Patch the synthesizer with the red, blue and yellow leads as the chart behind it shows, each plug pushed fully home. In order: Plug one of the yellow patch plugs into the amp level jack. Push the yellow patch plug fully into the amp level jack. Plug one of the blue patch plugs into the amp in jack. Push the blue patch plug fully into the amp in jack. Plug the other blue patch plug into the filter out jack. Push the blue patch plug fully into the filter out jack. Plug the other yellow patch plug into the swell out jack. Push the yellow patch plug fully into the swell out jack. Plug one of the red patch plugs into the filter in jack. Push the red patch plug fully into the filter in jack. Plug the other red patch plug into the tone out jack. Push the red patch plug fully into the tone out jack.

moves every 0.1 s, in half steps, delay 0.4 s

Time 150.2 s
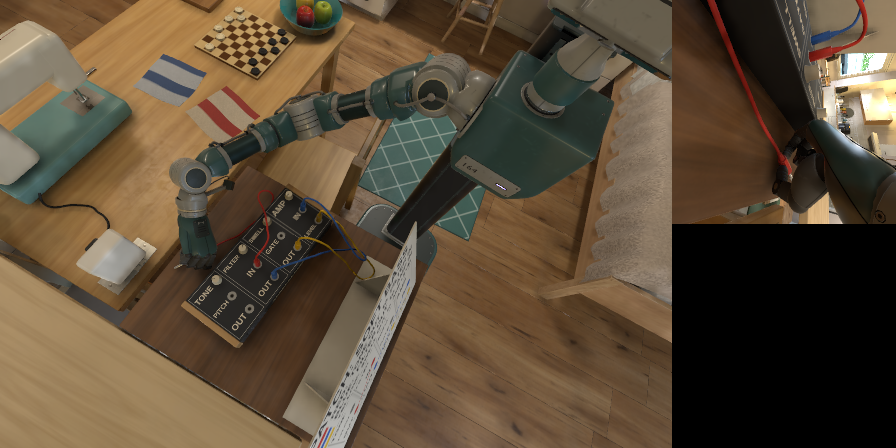C567 R439698299454581465561500420003t517533606i518557608m507544571r490540563l479539557e506661386

R504478499502502499500t501507496i501491495m500500497r500501497l500500498
R504466499502502496500t500503497i500494497m500500497l500501498
R506458495504504489500m500500497r499501498
R508452491507506479500m500501498r499501499l500501499
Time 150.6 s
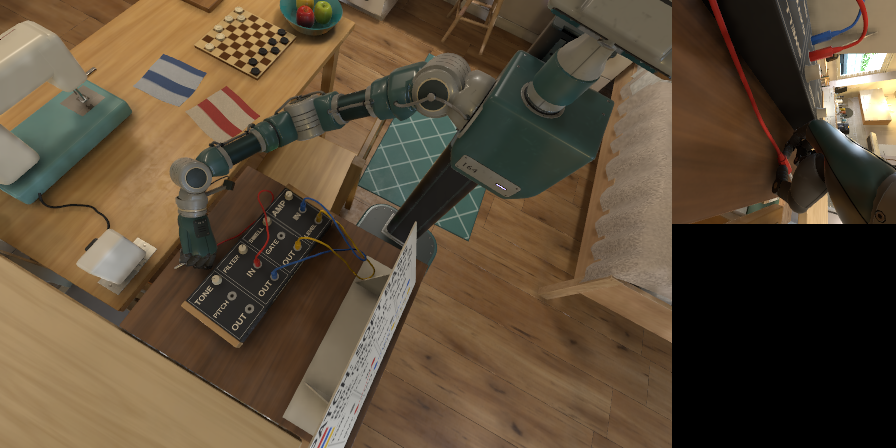C567 R440698299454581465561500420003t518533606i519558608m507544567r491540559l479539554e506661386

R508450488509510473500l500501499
R512454486509510467500
R513456484511512466500r500502499l500501499
R512456483512512464500
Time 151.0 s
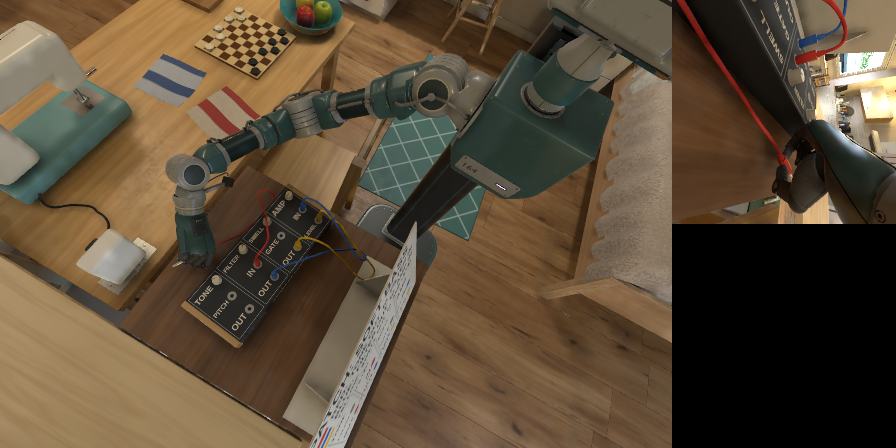C567 R440691298458585468559498419003t518533606i518558608m507544563r490541557l479540552e503657384

R512458483512512464500
R513460482512512464500
R519464479512512464500
R527468476512512464500
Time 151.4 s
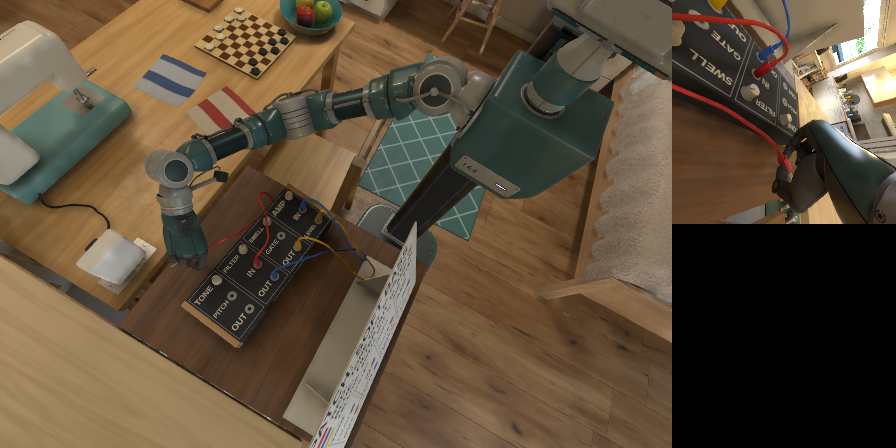C567 R443682295477594477551491414003t518533606i518558608m507545563r490543556l478541551e498652377

R534476472511512463500
R539482469511512463500
R542486466512512464500
R545486464511512466500
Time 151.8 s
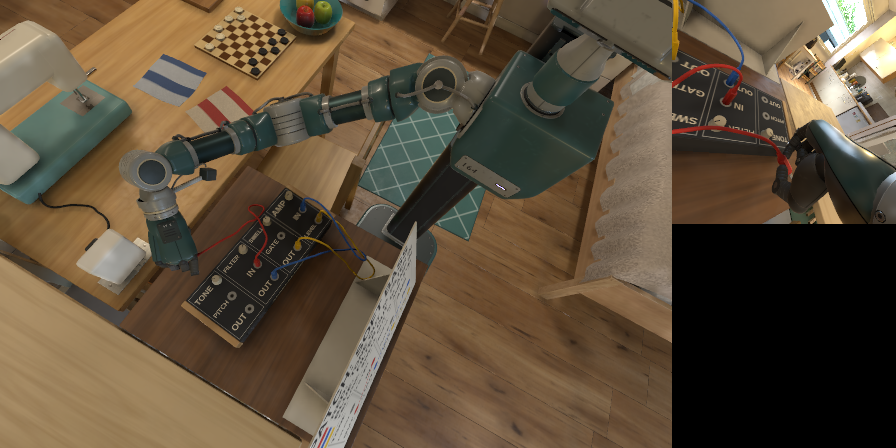C567 R446675292500599486541487409003t518533606i518558608m507545563r490543556l478542550e495647367

R547486465511512466500
R547488465512512464500
R545488467512512464500
R545488467512512464500
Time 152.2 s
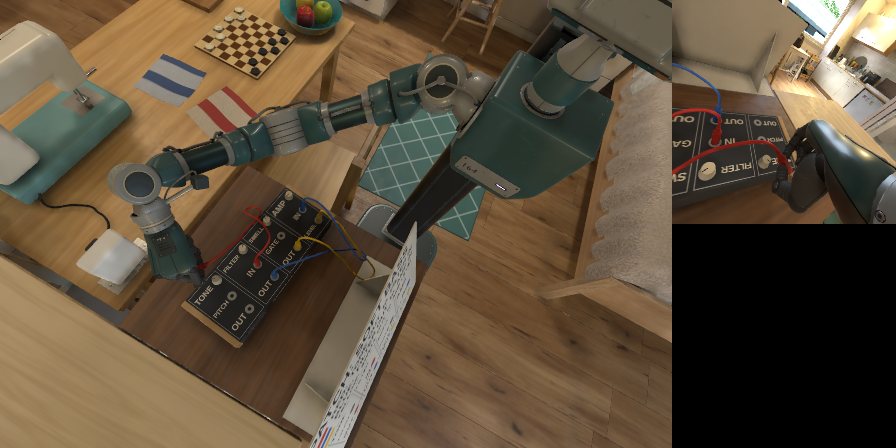C567 R455671285525596494529486405003t518533606i518558608m507545563r490543556l478542550e495646359

R545490467510512464500
R545494467510512464500
R542498472512512464500
R540504476512512464500
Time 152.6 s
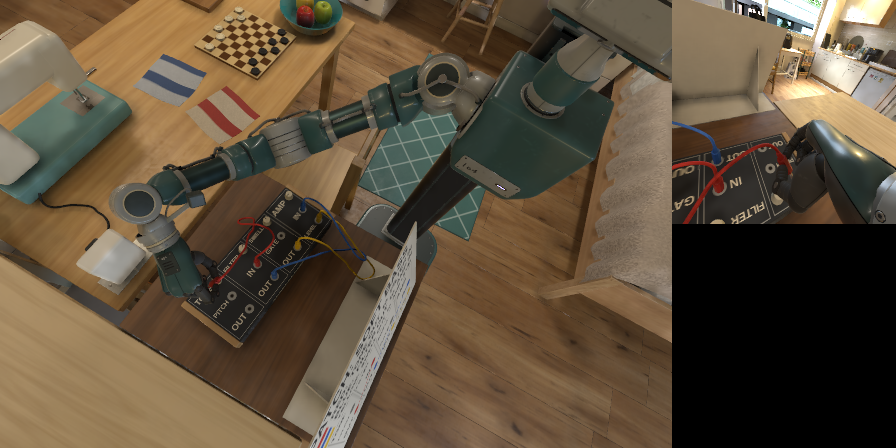C567 R465669278549587498517488402003t518533606i518558608m507545563r490543556l478542550e496646352

R533510481511512466500
R529516485509510470500
R522514490507508477500
R517508492505506483500
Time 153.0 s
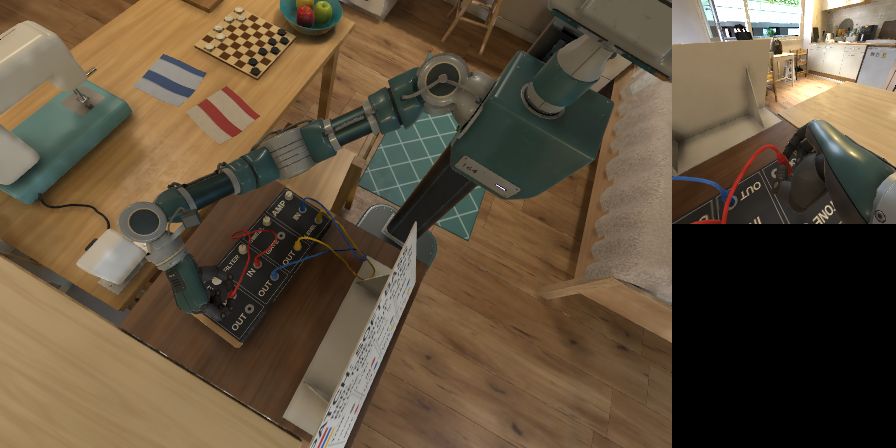C567 R474667271570572500506494400003t518533606i518558608m507545563r490543556l478542550e498648347

R510502497504504492500
hold
R504500502
hold
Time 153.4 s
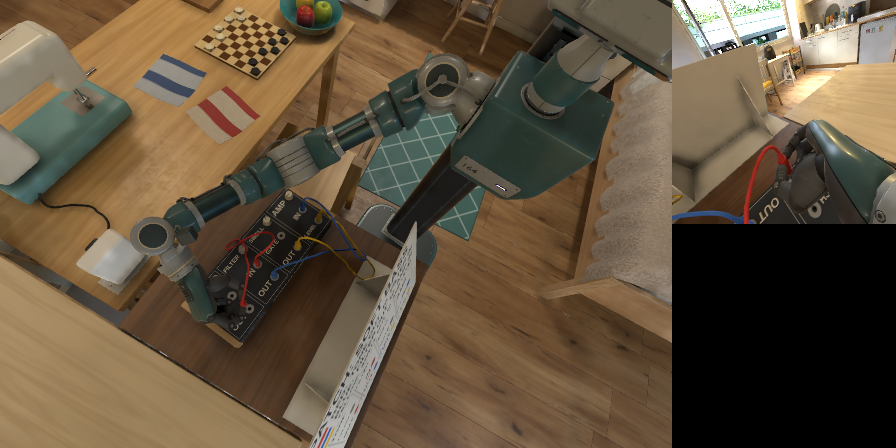C567 R479670268583556498499499400003t518533606i518558608m507545563r490543556l478542550e501651345

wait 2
R503502500
R503506500
R503510500
R501514502
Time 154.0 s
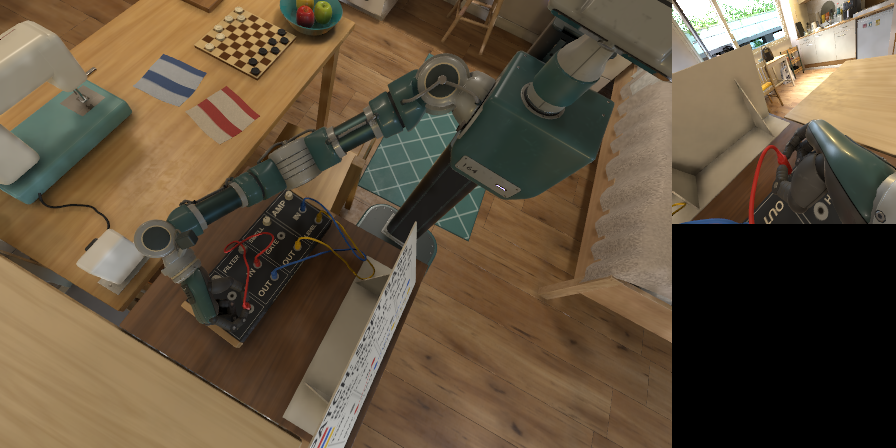C567 R480670268584555498498500400003t518533606i518558608m507545563r490543556l478542550e501652345

R501516502
R503514500
R503512500
R504512502
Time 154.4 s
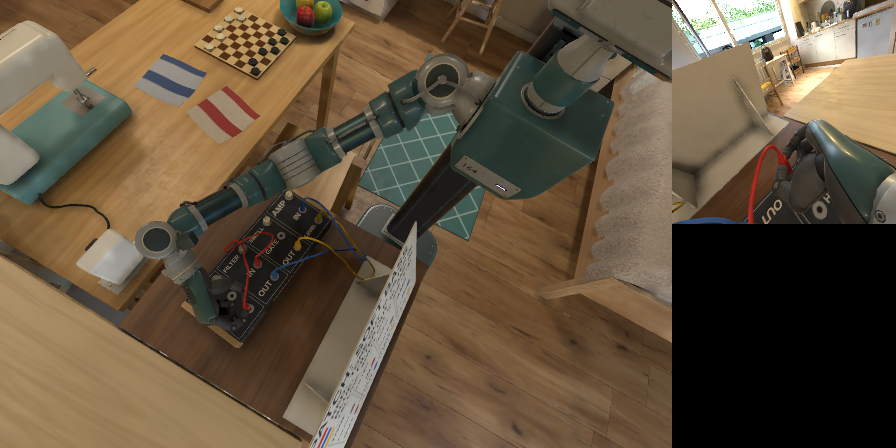C567 R480672268584555498498500400003t518533606i518558608m507545563r490543556l478542550e501652344

R504508502
R504506502
hold
hold
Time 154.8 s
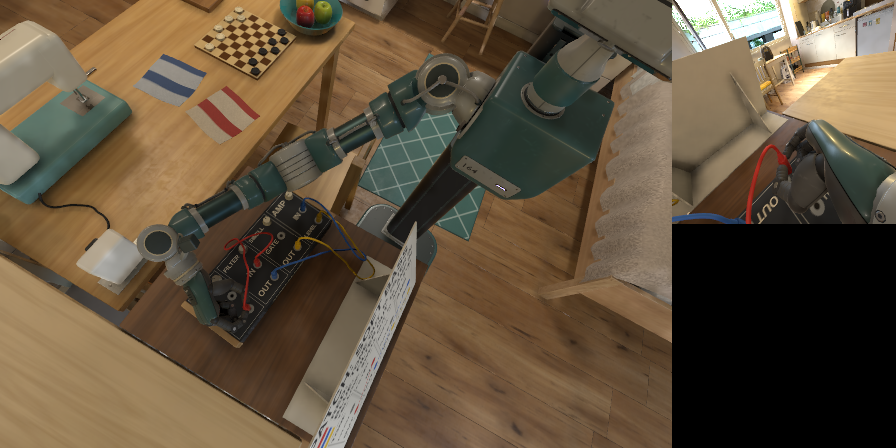C567 R479676268584555498498500400003t518533606i518558608m507545563r490543556l478542550e501652344

hold
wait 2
R504498502500500503500
R503500503500500510500
R504504505501500520500
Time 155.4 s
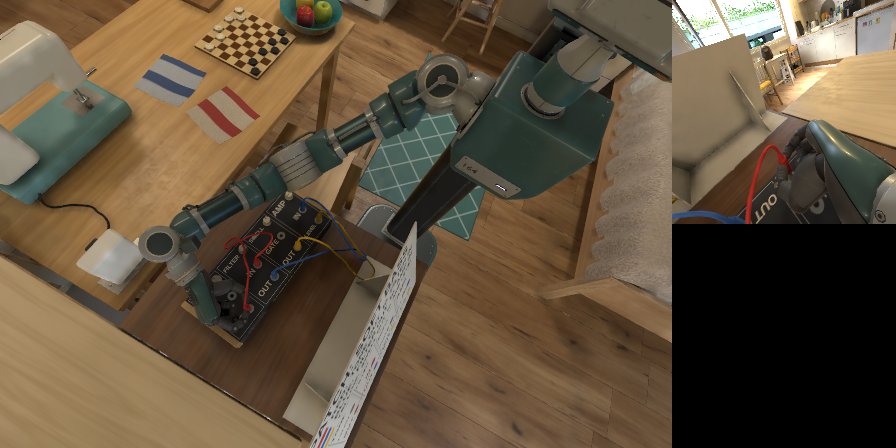C567 R480677268584555498498500400003t518533606i518558608m507545563r490543556l478542550e502652344

R504508505500500528500
R504512502500500536500t499503497i501493496
R504512502502500537500t499505497i502492495
R504514502502500532500t498506497i502490495
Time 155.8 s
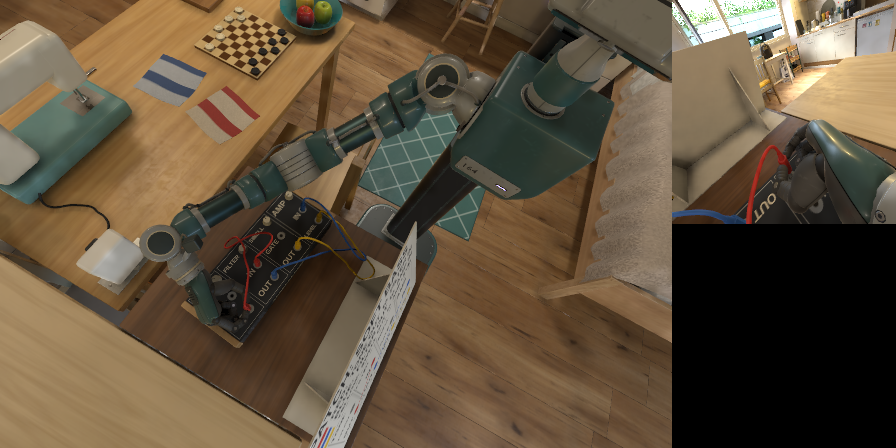C567 R479677268580560498498500400003t518533606i518558608m507545563r490543556l478542550e502653346

R503510500500500523500t498507496i502489494
R503506500500500513500t499509495i502488493
Rt500510495i503486492
Rt499510495
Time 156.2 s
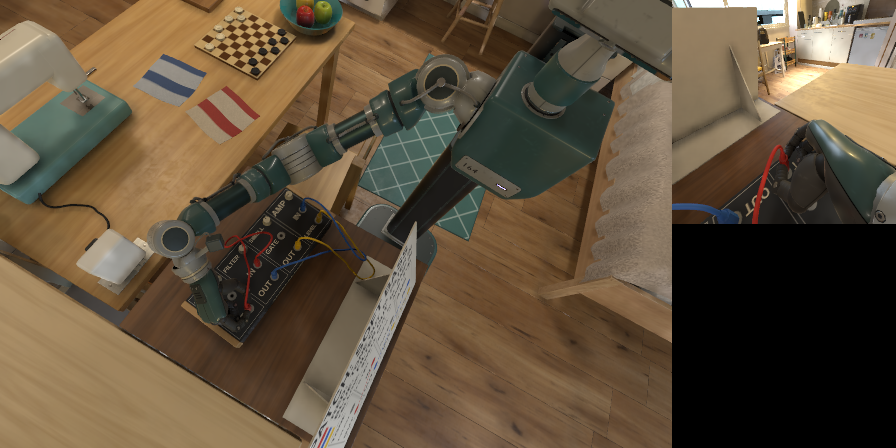C567 R479680268563577499498500400003t519533606i519558608m507545563r490543556l478542550e502656352

hold
hold
Rt499505497i501493496
Rt501500500i500499500
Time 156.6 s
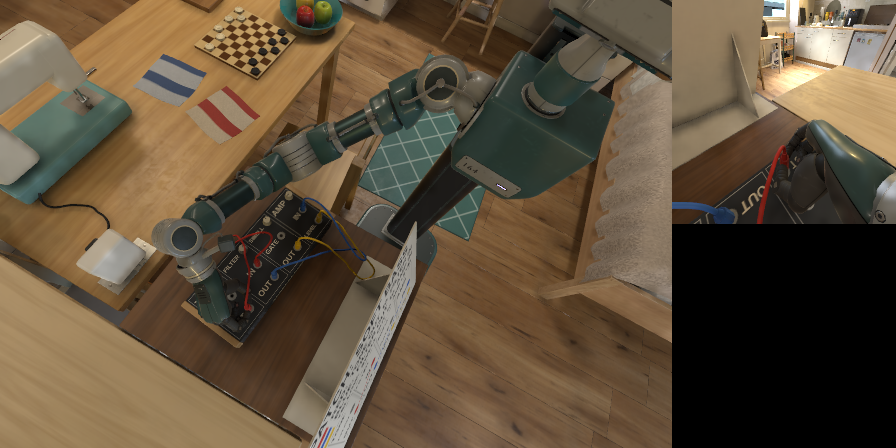C567 R479680268559581499498500400003t519533606i518558608m507545563r490543556l478542550e502656353

Rt500499500i500501500
R503502500t500498500i500502500
Rt499497500i499502500
R504498502t499497500i499503500
Rt500496500i500503500
Rt500498500i500504500m500499502r500499502l500499501
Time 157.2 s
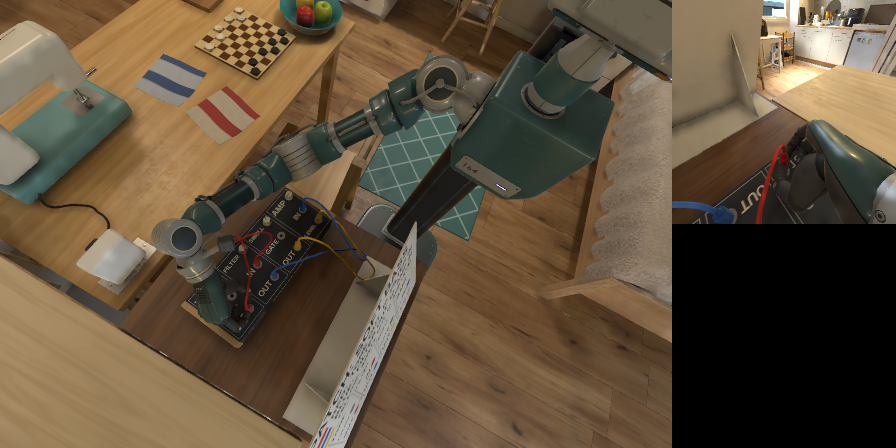C567 R479681268559581499498500400005t519532606i518559608m507545563r490543556l478542550e502657353

R503498500m500499506r500498504l501498505
Rr500497505l500499504
R503496500t499501501m499500506r500499506l501498504
R503494500m499500506l500499504
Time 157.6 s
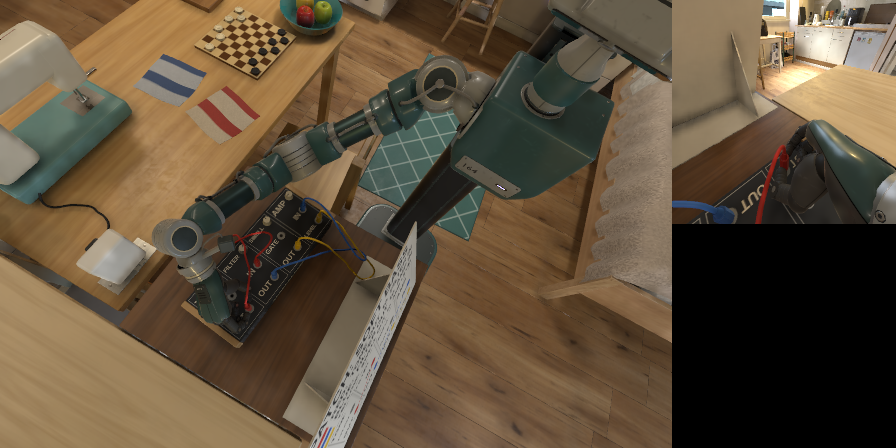C567 R479681268559581499498500400011t518528606i518563608m507545563r490543556l478541551e502657353

R501486502r500501503l501499504
R501478502m500500503r500500502l500501503
R501474502r500500502l500500502
R500478500l500500501e491486502
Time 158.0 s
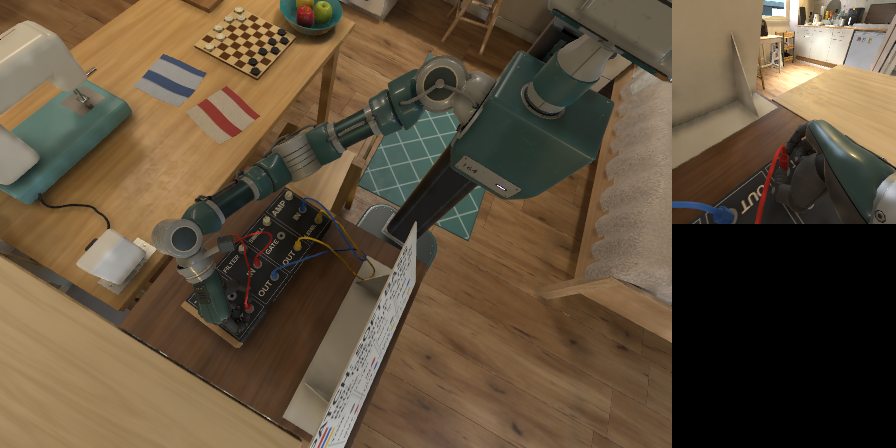C567 R479680268559581499498500400011t518529607i518565608m506544571r490541563l479539556e502657353

R500484500r500499501
hold
hold
hold
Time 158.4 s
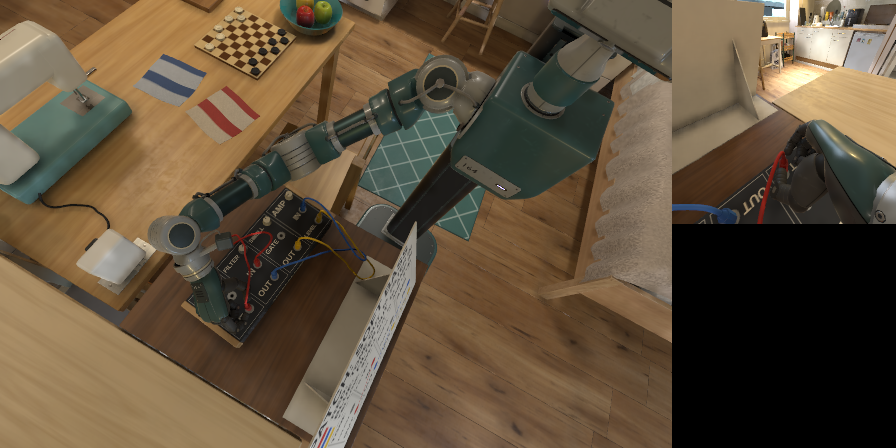C567 R478676268559581499498500400010t518529607i518565608m506544574r490541565l478539560e501655353

Rt500505500i500495500
R504498502500500503500
Ri500495500
R503498500500500500500i501495500
Ri501495500
R503500500500500500500t500498499i501494499
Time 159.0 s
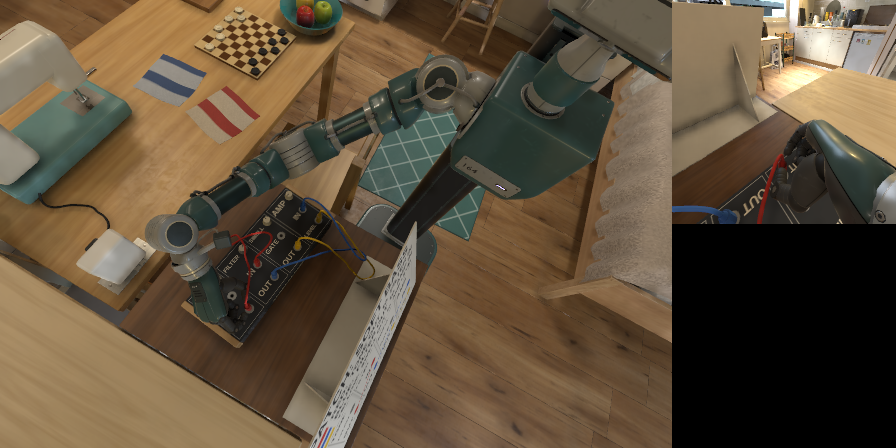C567 R478675268559581499498500400007t517531607i518563608m506544574r490540566l478539560e500654353

Ri500499499
R504500502500500500500t501507496i501495496m500500499r500500499l501500499
R504504502t500505498i500497498m500500498r500501498l501501498
R503510500t500504499i500497499m500500497r500500497
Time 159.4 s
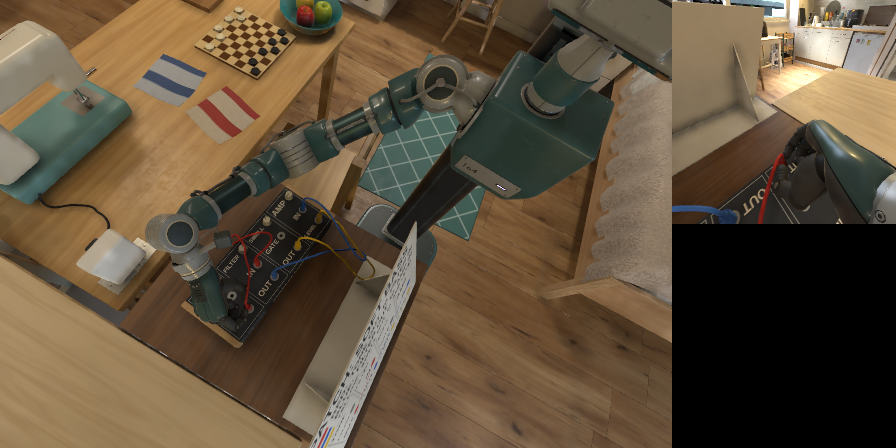C567 R478675268559581499498500400002t518533607i519557608m506544574r490540566l478539560e500654353

R503520500t500503499i500497499m500500497r500500497l500500498
R503528500i501496498r500500498l500500498
R504536502t499504499i501495498m500500498
R504538502i501494498r500501499
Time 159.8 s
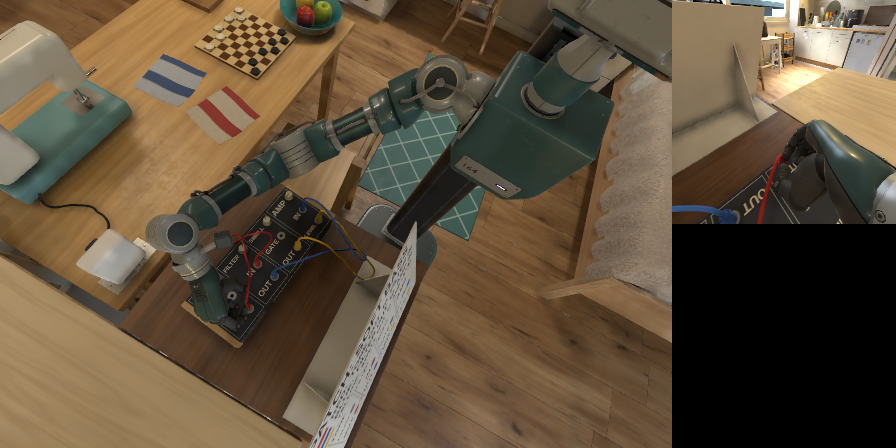C567 R478675268559581499498500400000t518535605i519555606m506544572r490541564l479539558e500654353

R504526502t499505499l500500499
hold
R504518502t499507498i501493497m500500499r500500499
R504514502
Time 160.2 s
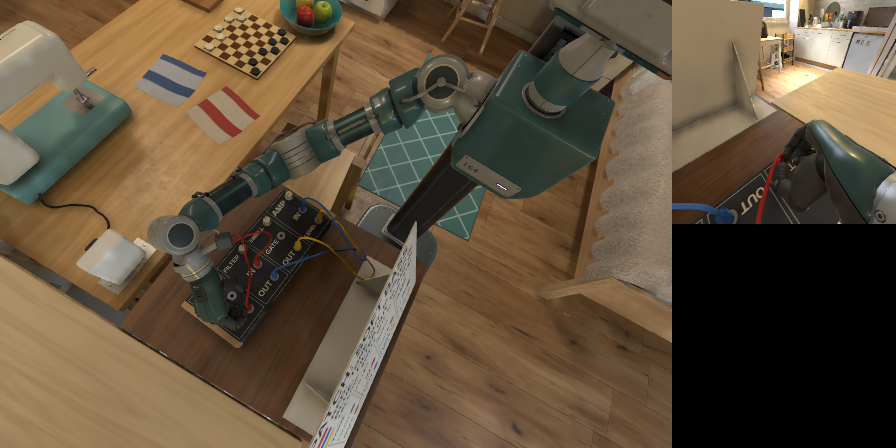C567 R478679268559581498498499400000t519536604i519555606m506544570r490540562l479540556e501655353

R504512502t499508498i501492497m500500498r500500498l500501499
hold
Rt500509497i502491496r499501499l500501499
Rt500510496i502490495m500500499
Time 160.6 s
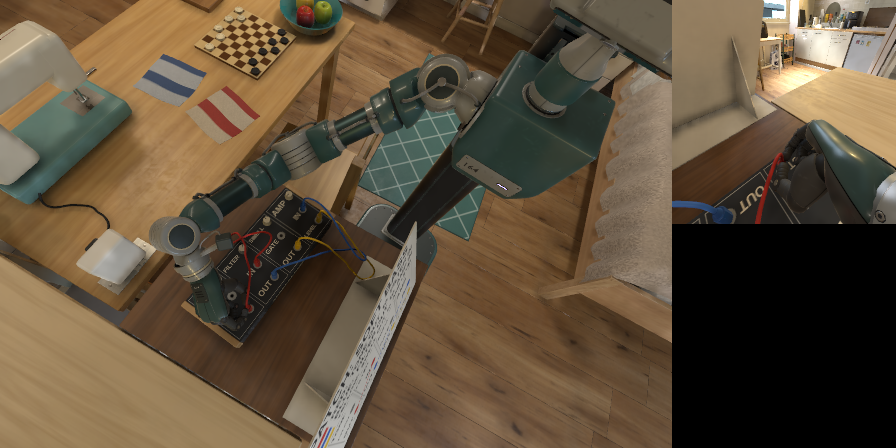C567 R478679268558581498498499400000t519536604i519555606m506544568r490541561l479540555e501655353

hold
Rt498511495i500489494r500500499l501500499
hold
Rt499512494i501488493m500500499
Rt499509495i499490494
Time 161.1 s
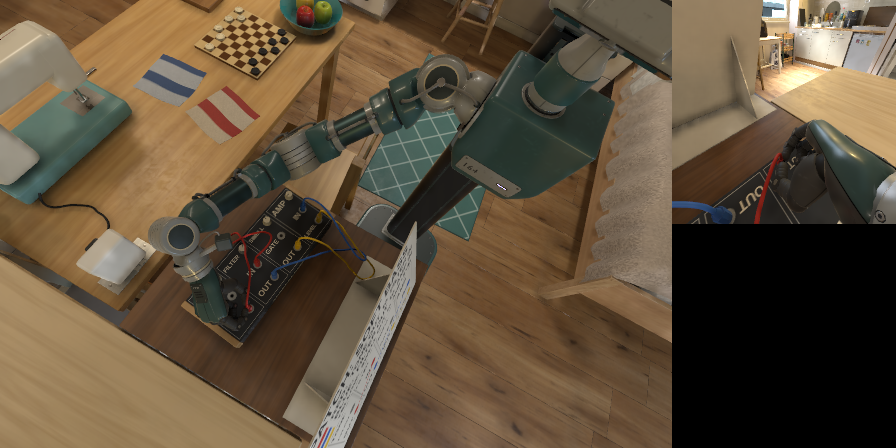C567 R478679268558581498498500400000t520536605i521555607m506544566r490542560l478541554e501655353

Rt500503499i500497499
R506510501t501499500i501500500m500500501
R507506502t500499500i500501500
R504502502t500497501i500502501
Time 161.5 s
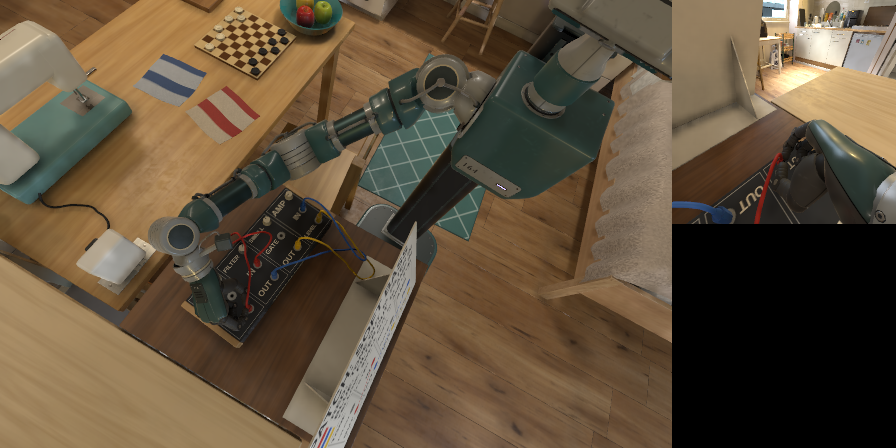C567 R478679268558581498498500400000t520536605i520555607m506544566r490541559l479541553e501655353

R497494503t500496502i500503501
R488486502t499493502i500509501m500500501r500500501l500500501
R474474503t497489501i498514501m500500504r500500502l500498503
R461464503t497486501i497516500m500500505
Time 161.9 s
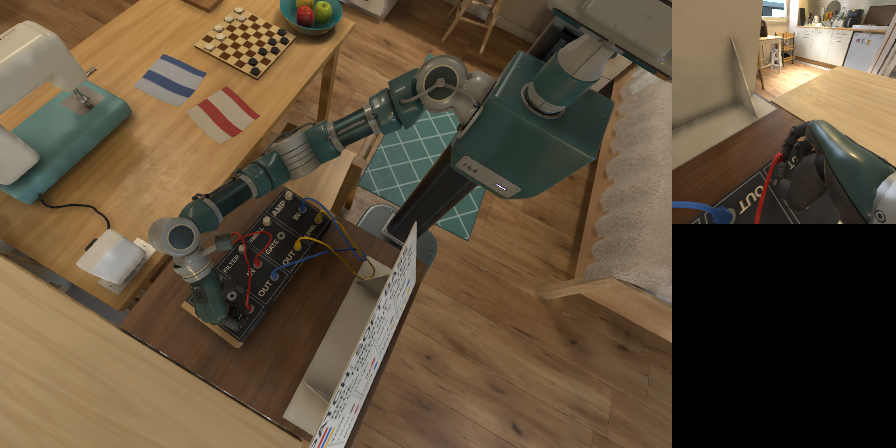C567 R478679268559581499498500400000t521535604i522555606m506544567r490541559l479541553e501655353

R450454504t496486504i496515502m500500505r500500502l501499503
R445448508t498492502i497510502m500500504r500500502l501499502
R443440515i497505501r500500502l500500502
R448434524r500500502l500500502
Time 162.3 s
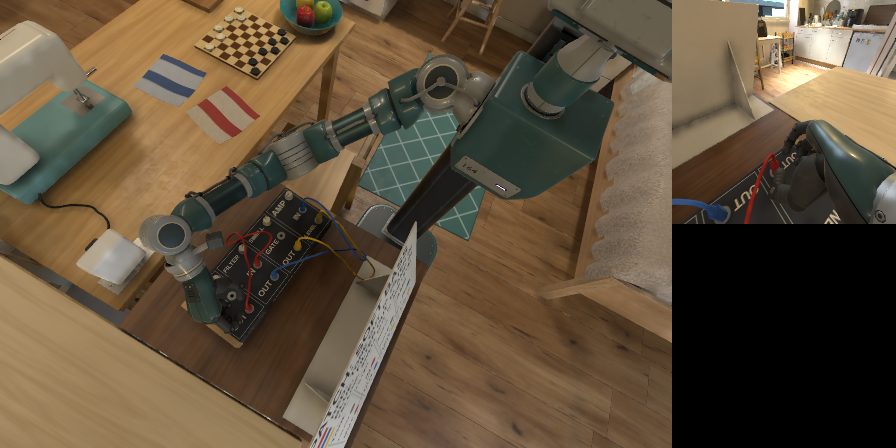C567 R472675268559581499498500400019t518523606i520570608m506544570r490541561l478539556e499651350

R454430532r500500502
R459430535r500500502
R465434536
R471442534r500499501
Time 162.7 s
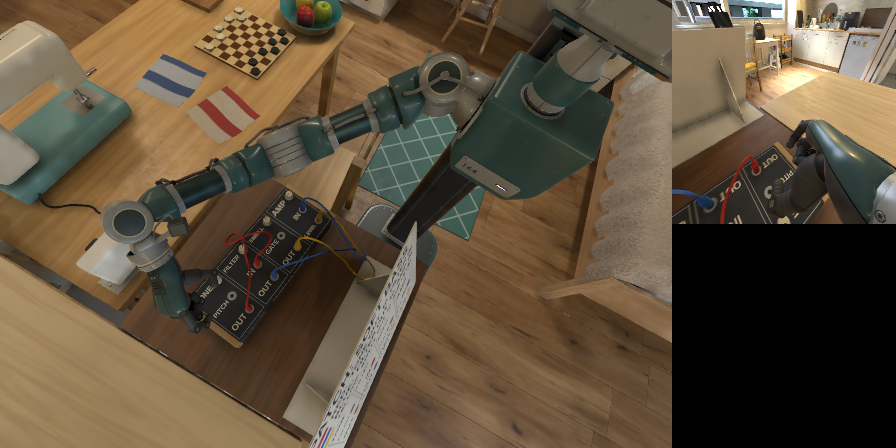C567 R460663271559581499498500400032t516515608i516579609m506544574r490541563l478539558e494638345

R479456525r500499501
R490472516
R499486508
hold
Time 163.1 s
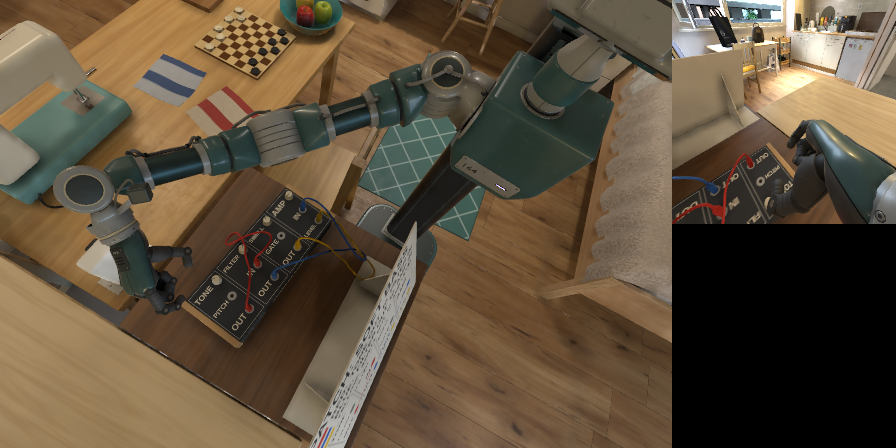C567 R452650278559581499498500400032t516515608i516579609m506544574r490541565l479539559e491626344

hold
hold
hold
hold
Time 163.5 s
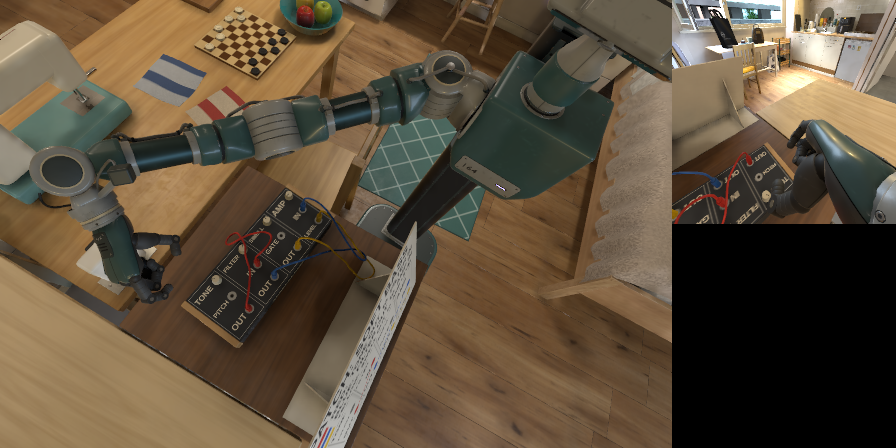C567 R449646280559581499498500400032t516515608i516579609m506544574r490540566l479539559e490621343

R508498501
hold
hold
hold
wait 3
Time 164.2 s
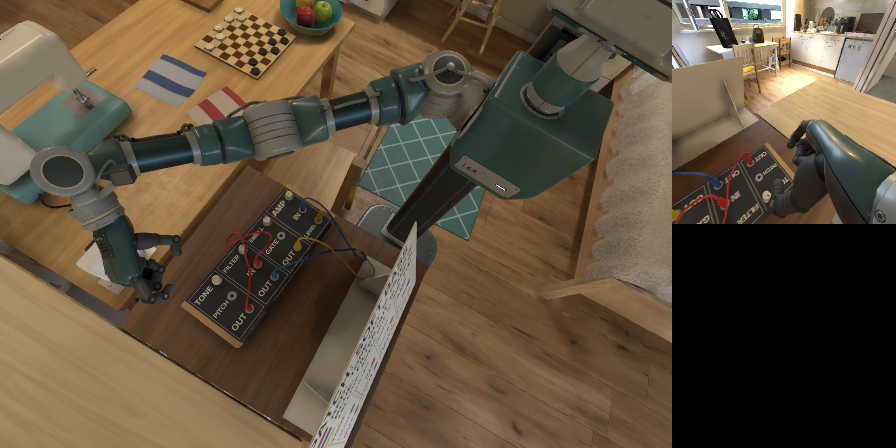C567 R450646280559581499498500400032t516515608i516579609m506544574r490540566l479539559e490622343

hold
hold
hold
hold
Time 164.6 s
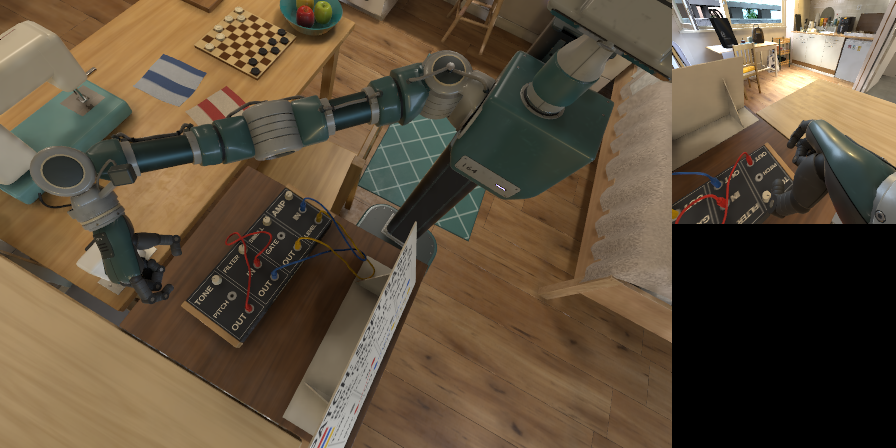C567 R450646280559581499498500400032t516515608i516579609m506544574r490540566l479539559e490622343

hold
hold
hold
hold
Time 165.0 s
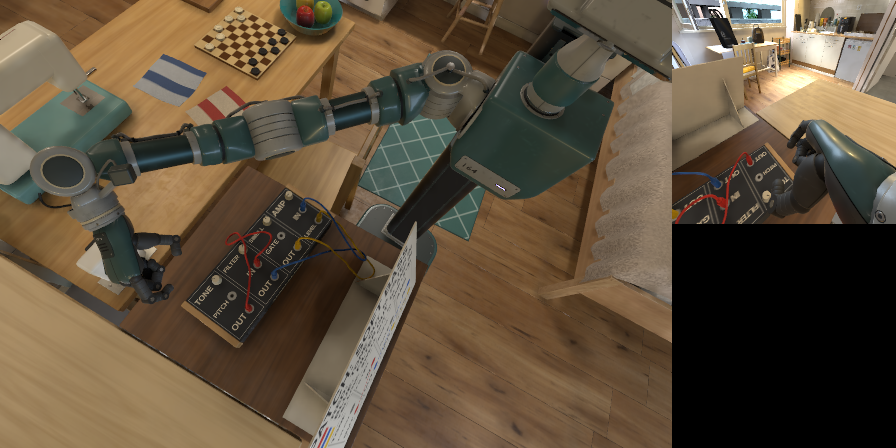C567 R450646280559581499498500400032t516515608i516579609m506544574r490540566l479539559e490622343

done
